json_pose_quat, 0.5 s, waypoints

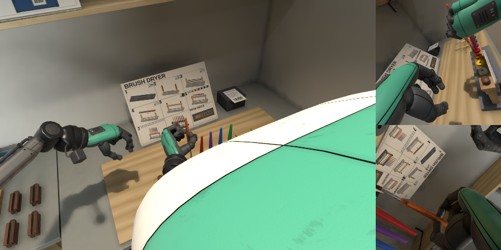R 497 -103 302, 46 -89 0, 89 46 0, 0, tips 18 35 106, 19 55 108, 7 45 63, -10 42 56, -22 41 51. L 555 99 249, 1 -27 -96, -35 90 -26, 22, tips 15 -28 124, 24 -65 125, 7 -65 125, -10 -40 66, -21 -39 60. Base. Camera 41 96 763, 69 -30 -66, -43 -90 -5
{"right": {"position": [0.497, -0.103, 0.302], "rotation": [0.606, 0.367, 0.603, -0.366], "gripper": 0.000, "thumb": [0.018, 0.035, 0.106], "index": [0.019, 0.055, 0.108], "middle": [0.007, 0.045, 0.063], "ring": [-0.010, 0.042, 0.056], "little": [-0.022, 0.041, 0.051]}, "left": {"position": [0.555, 0.099, 0.249], "rotation": [0.017, 0.176, -0.975, 0.134], "gripper": 0.022, "thumb": [0.015, -0.028, 0.124], "index": [0.024, -0.065, 0.125], "middle": [0.007, -0.065, 0.125], "ring": [-0.010, -0.040, 0.066], "little": [-0.021, -0.039, 0.060]}, "base": [0.000, 0.000, 0.000]}

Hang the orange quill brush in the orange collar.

{"right": {"position": [0.481, -0.104, 0.296], "rotation": [0.608, 0.366, 0.605, -0.362], "thumb": [0.020, 0.039, 0.104], "index": [0.020, 0.050, 0.105], "ring": [-0.011, 0.043, 0.056], "little": [-0.021, 0.041, 0.051]}, "left": {"position": [0.554, 0.098, 0.250], "gripper": 0.023, "thumb": [0.015, -0.028, 0.125]}}
